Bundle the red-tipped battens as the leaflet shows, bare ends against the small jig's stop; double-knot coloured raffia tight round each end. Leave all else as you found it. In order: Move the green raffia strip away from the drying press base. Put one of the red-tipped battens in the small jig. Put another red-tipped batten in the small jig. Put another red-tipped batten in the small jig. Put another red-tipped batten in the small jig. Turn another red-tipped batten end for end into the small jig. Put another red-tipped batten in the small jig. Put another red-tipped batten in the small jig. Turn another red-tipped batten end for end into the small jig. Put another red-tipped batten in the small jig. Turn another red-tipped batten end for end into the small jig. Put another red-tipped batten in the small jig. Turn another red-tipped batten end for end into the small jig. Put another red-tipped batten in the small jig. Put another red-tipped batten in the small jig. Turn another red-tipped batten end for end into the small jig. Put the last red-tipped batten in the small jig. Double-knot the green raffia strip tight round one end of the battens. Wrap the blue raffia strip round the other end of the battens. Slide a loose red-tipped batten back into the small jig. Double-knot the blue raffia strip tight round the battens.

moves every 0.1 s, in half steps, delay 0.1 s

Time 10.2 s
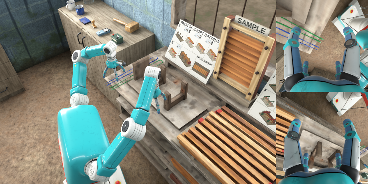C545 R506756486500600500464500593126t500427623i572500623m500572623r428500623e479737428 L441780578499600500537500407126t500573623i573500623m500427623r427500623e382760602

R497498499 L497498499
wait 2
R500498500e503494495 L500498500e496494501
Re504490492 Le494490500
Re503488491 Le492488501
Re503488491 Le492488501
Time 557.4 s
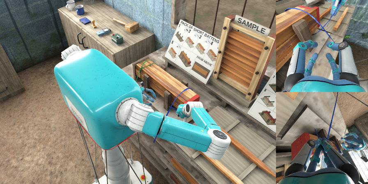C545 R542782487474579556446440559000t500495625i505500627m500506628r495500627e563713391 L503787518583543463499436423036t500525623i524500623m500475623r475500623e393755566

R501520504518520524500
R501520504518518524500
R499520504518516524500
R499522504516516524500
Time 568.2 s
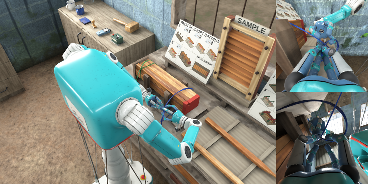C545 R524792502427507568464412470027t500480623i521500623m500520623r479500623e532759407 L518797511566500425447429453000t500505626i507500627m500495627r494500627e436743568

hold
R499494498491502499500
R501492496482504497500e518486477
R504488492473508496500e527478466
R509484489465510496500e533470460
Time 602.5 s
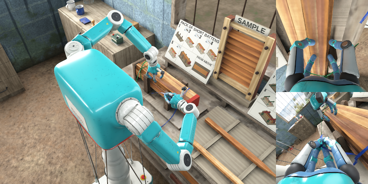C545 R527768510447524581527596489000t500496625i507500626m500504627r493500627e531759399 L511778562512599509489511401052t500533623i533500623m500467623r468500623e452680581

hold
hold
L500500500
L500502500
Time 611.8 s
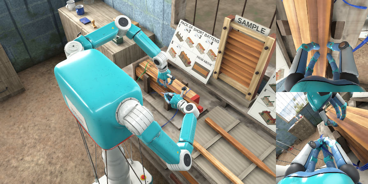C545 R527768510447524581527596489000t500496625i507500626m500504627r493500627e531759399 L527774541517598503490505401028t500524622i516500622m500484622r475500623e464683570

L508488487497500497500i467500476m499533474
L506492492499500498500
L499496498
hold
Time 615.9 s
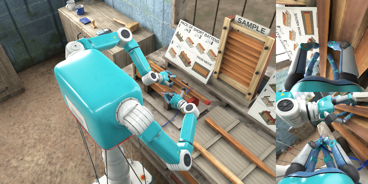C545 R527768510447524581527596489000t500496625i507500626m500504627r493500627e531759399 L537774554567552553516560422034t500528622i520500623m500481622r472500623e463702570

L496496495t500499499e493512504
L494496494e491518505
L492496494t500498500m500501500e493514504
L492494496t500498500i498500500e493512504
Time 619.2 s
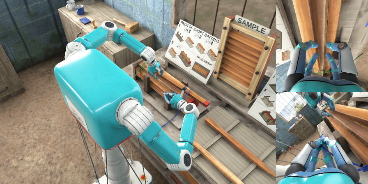C545 R527768510447524581527596489000t500496625i507500626m500504627r493500627e531759399 L513772561526594521492523403032t500523623i522500623m500477623r477500623e441701588

L501510496503500497500t500496500i495500500m500505500r505500500
L503508497t500496500i495500500m500505500r506500500
L501510497501500497500t500496500i495500500m500505500r506500500
L502510499t500496500i495500500m500505500r506500500
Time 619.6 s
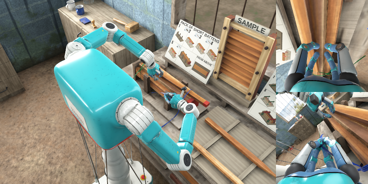C545 R527768510447524581527596489000t500496625i507500626m500504627r493500627e531759399 L513774561528593523492526404024t500518623i518500623m500481623r482500623e441702587

L504510499t500495500i495500500m500505500r506500500
L507504502t500496500i495500500m500505500r506500500
L509500508t500495500i495500500m500505500r506500499
L511498509t500495500i494500500m500505500r506500499
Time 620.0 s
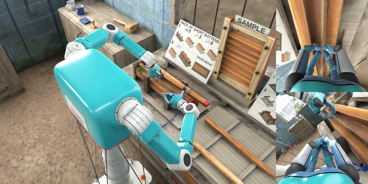C545 R527768510447524581527596489000t500496625i507500626m500504627r493500627e531759399 L514777561529593523492526404013t500513623i513500623m500486623r488500624e442704587

L511498509t500495500i494500500m500505500r506500500
L512498511t500495500i494500500m500505500r505500500
L512498511t500494499m500506499
L511498509t500497498i494500497m500505497r506500497
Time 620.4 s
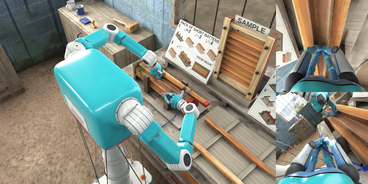C545 R527768510447524581527596489000t500496625i507500626m500504627r493500627e531759399 L517777563529593523493526404005t500509624i508500624m500491624r493500624e443704586

L511498509t500494497i490500495m500509496r509500495
Lt500494497
L503496501
Lm500508496
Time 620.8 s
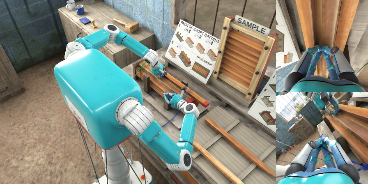C545 R527768510447524581527596489000t500496625i507500626m500504627r493500627e531759399 L520778565529593523492526404002t500508624i506500625m500492624r494500624e444704586

hold
L497498499
L497500499
L497504499
L497504497t500495497
L497506497i492500496m500507496r508500496
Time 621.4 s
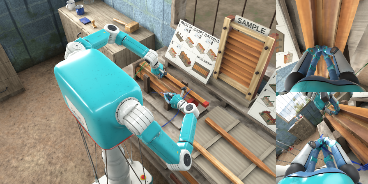C545 R527768510447524581527596489000t500496625i507500626m500504627r493500627e531759399 L520778565529593523492526404002t500507624i506500625m500492624r494500624e444705586

L497506499t500486491i478500485m500521486r522500485
Lt500476482i466500470m500533471r534500470
Lt500472477i461500461m500538463r539500461
Lr538500462
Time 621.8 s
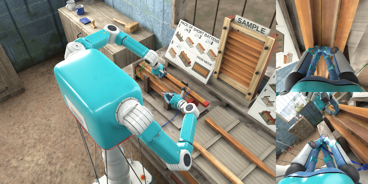C545 R527768510447524581527596489000t500496625i507500626m500504627r493500627e531759399 L520778565530593523493526404000t500506623i505500624m500494623r495500624e444705585

Lt500473478i462500462
L493502498m500536465
L490502495
L489502493
L489502491
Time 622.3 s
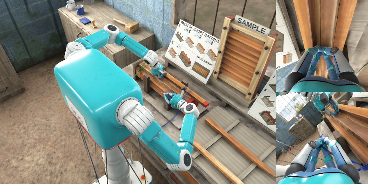C545 R527768510447524581527596489000t500496625i507500626m500504627r493500627e531759399 L519778564530593523493526404000t500506623i505500624m500494623r496500623e443705586

L489502491
L489502493
hold
L495502497
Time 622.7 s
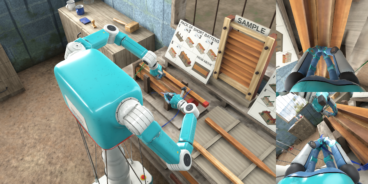C545 R527768510447524581527596489000t500496625i507500626m500504627r493500627e531759399 L517778563530593523493526404000t500506623i505500624m500494623r496500623e443705586

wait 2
L497500497499500503500
L496496495497500503500e508494498
L496494495497500505500e504488501
L497494499497500505500
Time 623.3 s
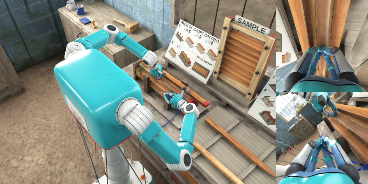C545 R527768510447524581527596489000t500496625i507500626m500504627r493500627e531759399 L517778563529593523492526404000t500506623i505500624m500494623r496500623e443705586

L499494498
hold
hold
hold
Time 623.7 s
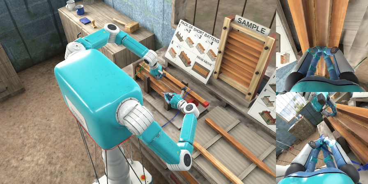C545 R527768510447524581527596489000t500496625i507500626m500504627r493500627e531759399 L517777562526594521492524403000t500506623i505500624m500494623r496500623e444703586

L499496498498500501500t500477482i467500468m500532470r533500468
L499494496495500504500t500495493i487500487m500512488r513500487
L499494496496500506500t500517500i517500499m500484499r483500499
L498496494496500506500t500522500i528500500m500473500r472500500
L498498494496500506500t500523502m500475502r473500502
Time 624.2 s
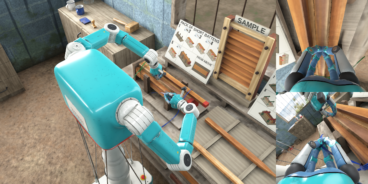C545 R527768510447524581527596489000t500496625i507500626m500504627r493500627e531759399 L517777562524595519491521403003t500509621i506500621m500492621r494500621e444703586

L497498497496500506500t500515501
L497498497496500506500m500493501
L498500494496500506500i503500500r497500500
L498500494496500506500
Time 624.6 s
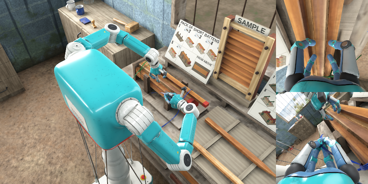C545 R527768510447524581527596489000t500496625i507500626m500504627r493500627e531759399 L516777561520597516490518402049t500531623i531500623m500469623r469500623e445703585

L498500494497500505500t500499500i499500500r501500500
Li499500500m500501500
L499498498498500501500
hold
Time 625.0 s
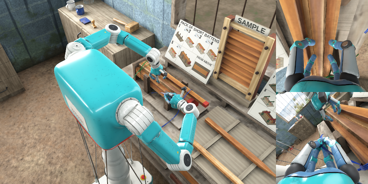C545 R527768510447524581527596489000t500496625i507500626m500504627r493500627e531759399 L516778560516598513490515402051t500532623i532500623m500468623r468500623e446704584

L498498501500500500500
hold
hold
L499502498
L500506500
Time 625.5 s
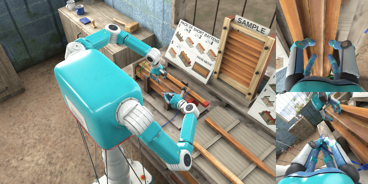C545 R527768510447524581527596489000t500496625i507500626m500504627r493500627e531759399 L516778560516598513490514402050t500531623i532500623m500468623r468500623e446704585

L498508501
L497506499
L499504498
L499504498
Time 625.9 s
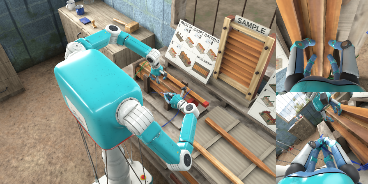C545 R527768510447524581527596489000t500496625i507500626m500504627r493500627e531759399 L516779560516598513490515402050t500531623i532500623m500468623r468500623e446705584

L497504499
hold
hold
L497504497
L494504496
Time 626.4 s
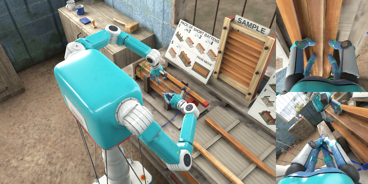C545 R527768510447524581527596489000t500496625i507500626m500504627r493500627e531759399 L516780560517598513490515402050t500531623i532500623m500468623r468500623e446705584

L491504492
L489504493
L489506493
L490506495
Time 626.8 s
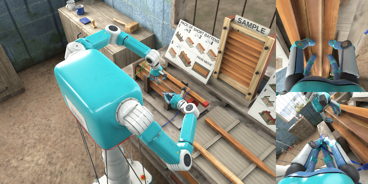C545 R527768510447524581527596489000t500496625i507500626m500504627r493500627e531759399 L515780559517598513490515402051t500531623i532500623m500467623r468500623e446705584

L492506494
Lm500503500
hold
Lm500504500
L495504497t500505500i504500500m500499500r495500500
L496496499t500513500i514500500m500490500r487500500
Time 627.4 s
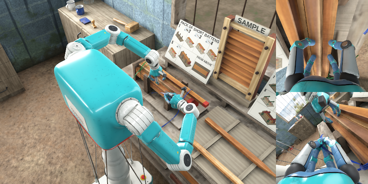C545 R527768510447524581527596489000t500496625i507500626m500504627r493500627e531759399 L515780559517598514490515402052t500532623i532500623m500466623r468500623e445705585

L497486499t500521500i526500499m500478499r479500500
L499482498499500498500t500525500i529500499m500469499r474500500
L498482494503500497500t500524500i527500499m500471499r473500499
L496488493505500496500t500516500i516500499m500482499
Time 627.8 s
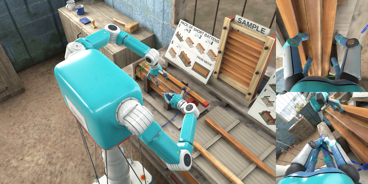C545 R527768510447524581527596489000t500496625i507500626m500504627r493500627e531759399 L515778559517598513490515402099t500555623i558500623m500443624r446500624e445704585

L496494493504500494500t500510500i508500500r489500499
L494498496504500494500m500498500
L494500496504500494500
L496502495504500494500
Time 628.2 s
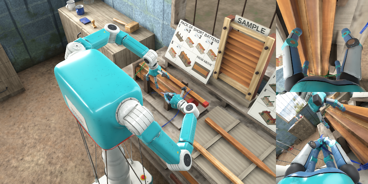C545 R527768510447524581527596489000t500496625i507500626m500504627r493500627e531759399 L514777557521596517490519402125t500569623i570500623m500430623r431500623e444704585

L498502494506500492500
L499502496506500492500e500498500
L497500497504500494500
L497500497504500494500
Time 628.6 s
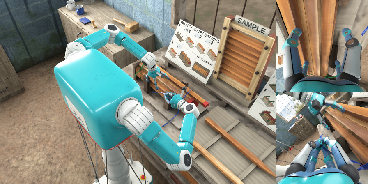C545 R527768510447524581527596489000t500496625i507500626m500504627r493500627e531759399 L514778557526595520491523403126t500569623i570500623m500430623r431500623e444704586

L496502495506500494500
L496502495506500494500
L498502494504500494500
L499504496504500494500
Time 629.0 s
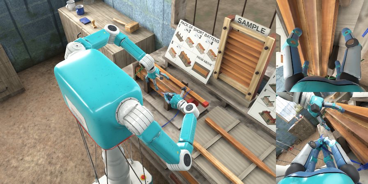C545 R527768510447524581527596489000t500496625i507500626m500504627r493500627e531759399 L513778556530592524493527404125t500569623i570500623m500430623r431500623e444705586

L497504497506500492500
L497504497506500492500
L497502497504500494500
L499502496504500494500
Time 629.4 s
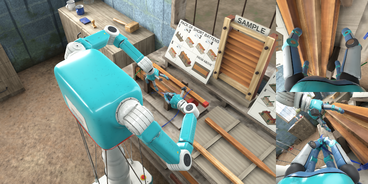C545 R527768510447524581527596489000t500496625i507500626m500504627r493500627e531759399 L513780556535590527494531405125t500569623i570500623m500430623r431500623e443707585

L499504496506500494500
L499504496506500494500
L499504496504500494500
L499504498504500494500
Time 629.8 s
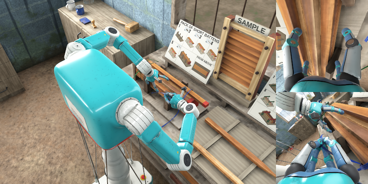C545 R527768510447524581527596489000t500496625i507500626m500504627r493500627e531759399 L513781555539587531496535407125t500569623i570500623m500430623r431500623e443709585

L499504498506500494500
L499504498506500492500
L499504498504500492500
L499504498504500494500
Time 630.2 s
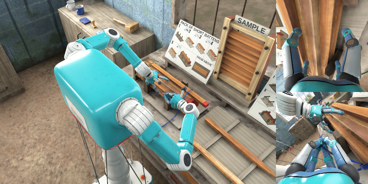C545 R527768510447524581527596489000t500496625i507500626m500504627r493500627e531759399 L514782555543583534498539408125t500569623i570500623m500430623r431500623e443711584

L499504498504500494500
hold
L499498498
hold
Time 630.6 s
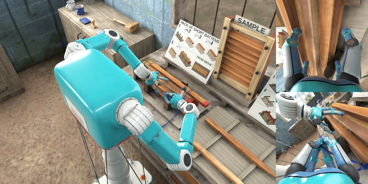C545 R527768510447524581527596489000t500496625i507500626m500504627r493500627e531759399 L514783555546581536499541409125t500569623i570500623m500430623r431500623e443713584

hold
L499504498
L497512499502500499500
L497512499e503504497
L497510499
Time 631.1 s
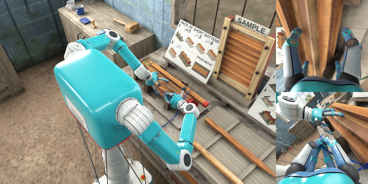C545 R527768510447524581527596489000t500496625i507500626m500504627r493500627e531759399 L514785555546581536499542409125t500569623i570500623m500430623r431500623e443714584

L499506498
L497506499
hold
Li499500500
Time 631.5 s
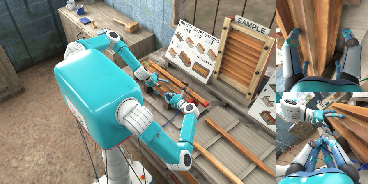C545 R527768510447524581527596489000t500496625i507500626m500504627r493500627e531759399 L514787555546581537499542409126t500569623i570500623m500430623r431500623e443715583

Lm500502501
Li498500501
hold
L495500497i497500501m500503501
L494500496
L492502494
L492500494i497500501
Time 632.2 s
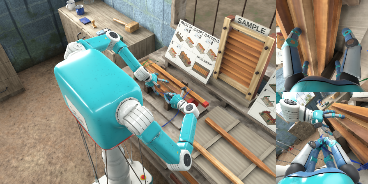C545 R527768510447524581527596489000t500496625i507500626m500504627r493500627e531759399 L513787554547580537499542409126t500569623i570500623m500429623r431500623e443715583

L490500495m500504501
L492500494i496500501
Lm500504501
L495502497i496500501m500504501
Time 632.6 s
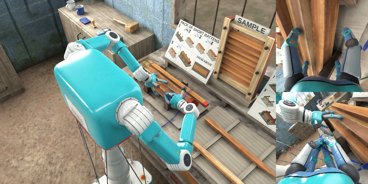C545 R527768510447524581527596489000t500496625i507500626m500504627r493500627e531759399 L512787553547580537499542409126t500569623i570500623m500430623r431500623e443715583

Li496500501
Lm500505501
Lm500505502
L497498499499500503500
L497484499497500503500i495500502m500505502
L501470502497500505500
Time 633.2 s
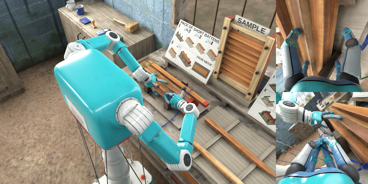C545 R527768510447524581527596489000t500496625i507500626m500504627r493500627e531759399 L512787553546581537499542409126t500569623i570500623m500430623r431500623e443715583

L506462506496500506500i499500501m500502501e503468510
L511462507494500506500i502500499m500498499e506468506
L514464512494500506500i503500499m500497499e504466507
L518468515496500506500m500497499e506470504
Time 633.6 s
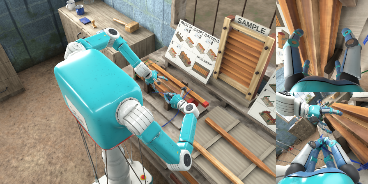C545 R527768510447524581527596489000t500496625i507500626m500504627r493500627e531759399 L513781554544583534498539408122t500569623i566500624m500434624r431500623e443710585

L523480518497500505500e506484500
L526492521497500503500e506494498
L526498523
L524498522
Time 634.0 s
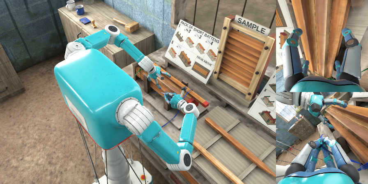C545 R527768510447524581527596489000t500496625i507500626m500504627r493500627e531759399 L517776558540586532496536407124t500569624i569500623m500431623r431500623e444705585

L519498515501500502500
L514498510
L506498506500500500500
hold
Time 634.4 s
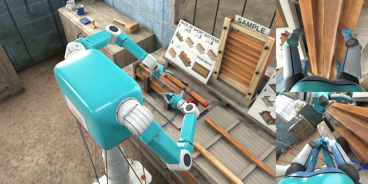C545 R527768510447524581527596489000t500496625i507500626m500504627r493500627e531759399 L523777562539587531496536407125t500569624i569500623m500431623r431500623e446705584

hold
hold
L503498501
L506498504
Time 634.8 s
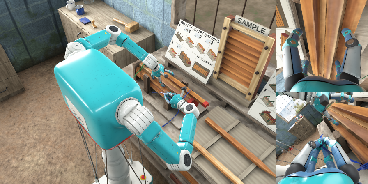C545 R527768510447524581527596489000t500496625i507500626m500504627r493500627e531759399 L523777562539587531496535407125t500569624i569500623m500431623r431500623e446705584

L506496504
L506496504
L505496503
L505496503
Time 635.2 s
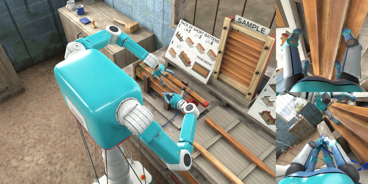C545 R527768510447524581527596489000t500496625i507500626m500504627r493500627e531759399 L524777564539587531496535407125t500570623i569500623m500431623r430500623e446705584

Lt500499500
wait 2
L501494502r502500501
L501492502t500498500
L503490501t500497500
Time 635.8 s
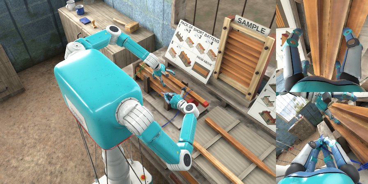C545 R527768510447524581527596489000t500496625i507500626m500504627r493500627e531759399 L525777564539587531495535406126t500571623i569500623m500431623r429500623e447705584

L503488501t500497501r503500501
L501488502
L501488502
L501488502t500496502r504500502
